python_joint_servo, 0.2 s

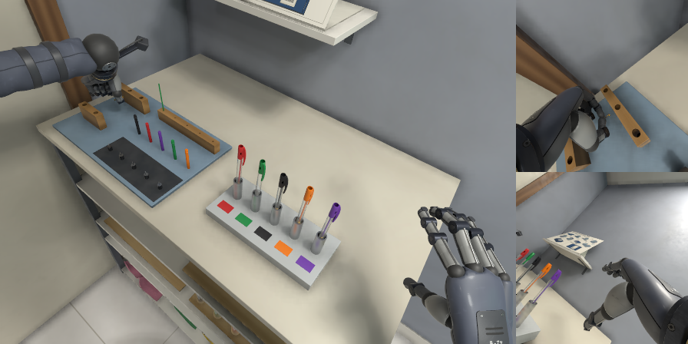R joints 12 61 -40 94 27 38 29, 542 -253 180, 68 60 -42, 31 29 91, 96, tips 15 -12 123, 21 106 124, 4 106 125, -13 107 122, -28 104 102. L joints 33 46 -31 68 16 -78 94, 576 544 36, 12 -2 -99, -15 -99 0, 0, tips 18 -37 105, 19 -52 107, 6 -43 68, -10 -42 61, -22 -40 55. Torso joints 816. Base. Camera 214 -182 553, 58 38 -72, 61 -79 8
right.servo_j([0.204, 1.067, -0.699, 1.634, 0.473, 0.668, 0.498])
right.gripper.move(0.096)
right.move_thumb(0.015, -0.012, 0.123)
right.move_index(0.021, 0.106, 0.124)
right.move_middle(0.004, 0.106, 0.125)
right.move_ring(-0.013, 0.107, 0.122)
right.move_little(-0.028, 0.104, 0.102)
left.servo_j([0.573, 0.795, -0.550, 1.190, 0.272, -1.362, 1.635])
left.gripper.move(0.000)
left.move_thumb(0.018, -0.037, 0.105)
left.move_index(0.019, -0.052, 0.107)
left.move_middle(0.006, -0.043, 0.068)
left.move_ring(-0.010, -0.042, 0.061)
left.move_little(-0.022, -0.040, 0.055)
torso.move(0.816)
base.move(0.000, 0.000, 0.000)

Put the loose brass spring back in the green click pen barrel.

right.servo_j([0.203, 1.069, -0.698, 1.636, 0.475, 0.667, 0.498])
left.servo_j([0.592, 0.837, -0.544, 1.263, 0.307, -1.431, 1.622])
left.move_thumb(0.018, -0.038, 0.105)
left.move_index(0.019, -0.051, 0.107)
